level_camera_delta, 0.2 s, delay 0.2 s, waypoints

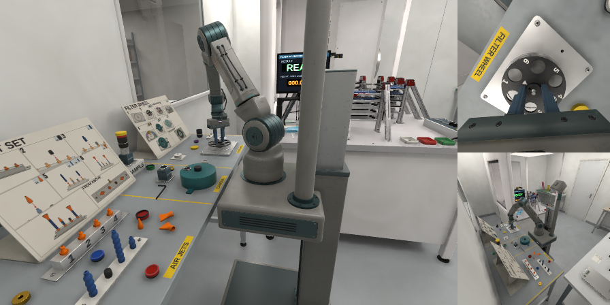R -68 371 1168, 0 100 -1, -87 0 -50, 28. Base. Camera 420, -2 35 93, 100 5 0

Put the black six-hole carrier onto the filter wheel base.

R500514500500500500472 B500500500
